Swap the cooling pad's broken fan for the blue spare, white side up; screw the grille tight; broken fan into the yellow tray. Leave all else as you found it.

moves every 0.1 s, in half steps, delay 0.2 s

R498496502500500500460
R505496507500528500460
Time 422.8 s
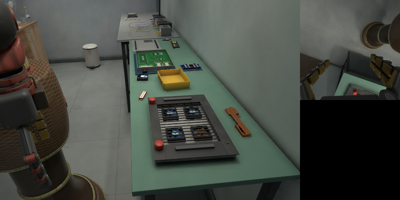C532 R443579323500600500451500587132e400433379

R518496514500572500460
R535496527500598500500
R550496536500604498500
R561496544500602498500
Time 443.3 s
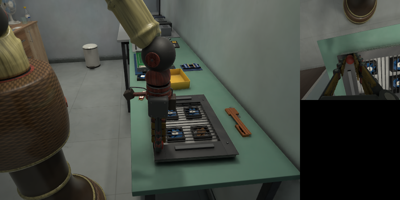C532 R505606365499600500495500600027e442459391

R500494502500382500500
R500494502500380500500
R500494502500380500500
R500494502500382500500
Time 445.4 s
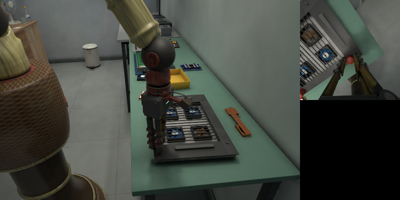C532 R506606365500600500449500414027e442459391

hold
hold
R498498502500510500500
R498498502500550500500
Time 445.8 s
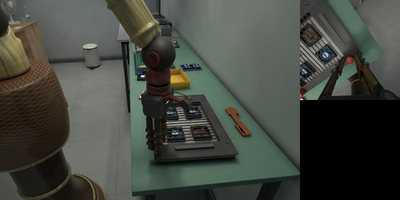C532 R506606364500600500449500414036e442458391

R498498502500594500500
R498496502500616498500
R496496501500620498500
R496496500500618500500
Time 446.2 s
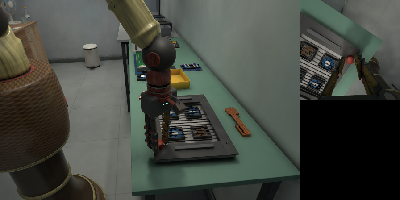C532 R506606365500600500415500448036e442459391

R498496500500618500500
R498496500500620500500
R498496502500620500500
R498496502500618500500
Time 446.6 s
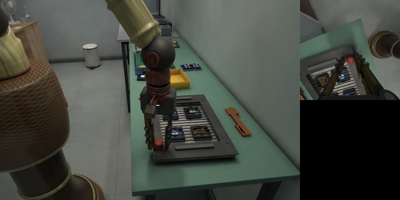C532 R506606365500600500406500534036e442459391

R498496502500618500500
R496496500500620500500
R496496500500620500500
R498496500500620498500
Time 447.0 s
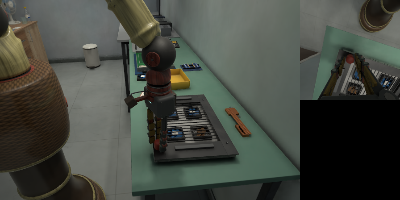C532 R506606365500600500468500595036e442459391

R498496502500618498500
R496496501500618500500
R496496501500620500500
R498496502500620500500
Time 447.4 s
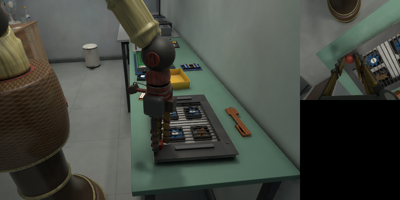C532 R506606365500600500555500584036e442459391

R498496500500618500500
R498496500500618500500
R496496501500620498500
R496496501500620498500
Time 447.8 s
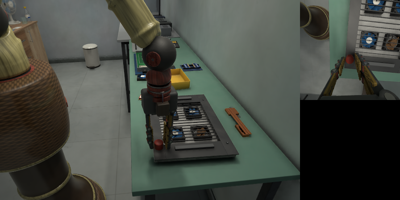C532 R506606365499600500600501509036e442459391

R496496501500618500500
R498498502500618500500
R498498502500620500500
R498496500500620498500
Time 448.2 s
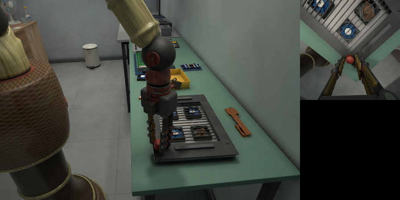C532 R506606365499600500569500428036e442459391

R498496500500612498487
R496496501500582500500
R496496501500548500500
hold
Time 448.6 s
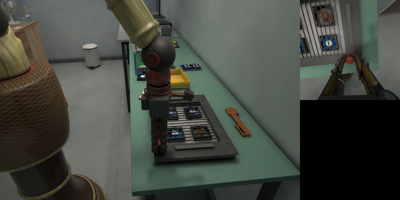C532 R506606365500600500491500400036e441459391

R498496502500494500500
R498496500500448500500
R498496500500404500500
R498496500500384500500
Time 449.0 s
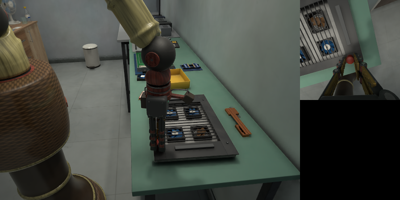C532 R506606365500600500486500401027e442459391

R498496500500380500500
R498496500500382500500
R498496500500382500500
R498496500500380500500
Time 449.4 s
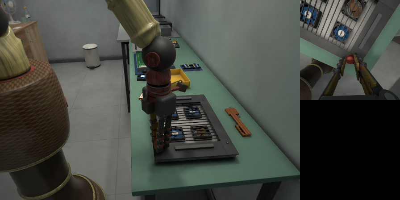C532 R506606365499600500565501424027e442459391

R498496500500380500500
R498496500500380500500
R500496500500380500500
R500496500500382500500
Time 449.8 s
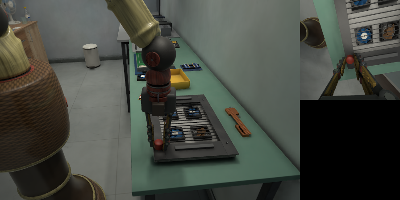C532 R505606365499600500600501504027e442459391

R500496500500382500500
R500496500500380500500
R500496500500380500500
R500496500500380498500
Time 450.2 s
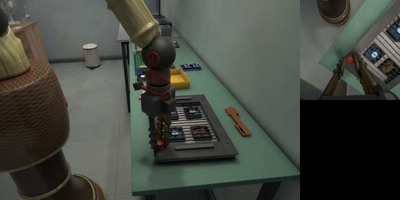C532 R505606365499600500559500581027e442459391

R500496500500380498500
R500496502500382500500
R500496502500382500500
R500496502500380500500
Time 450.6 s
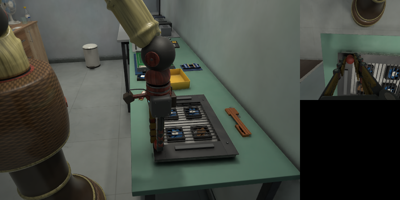C532 R505606365500600500473500596027e441459391

R498496502500380500500
R498496502500382500500
R498496502500382500500
R498496502500380500500
